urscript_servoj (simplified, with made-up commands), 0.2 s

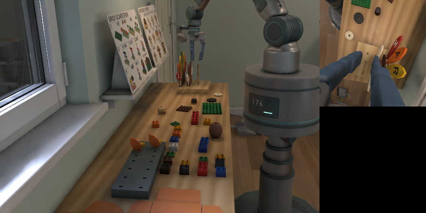R joints 96 38 97 7 49 44, -11 -558 200, 9 5 -99, 58 -82 1, 28. Torso joints 193. Base. Camera 1433 776 569, -63 -71 -31, -74 67 -4
servoj([1.6828, 0.6580, 1.6998, 0.1163, 0.8489, 0.7652])
rq_move(175)
set_torso([0.193])
set_base([0.000, 0.000, 0.0000])

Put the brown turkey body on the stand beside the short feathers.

servoj([1.6108, 0.5797, 1.8667, 0.1081, 0.7477, 0.8448])
rq_move(64)
set_base([0.000, 0.000, 0.0001])
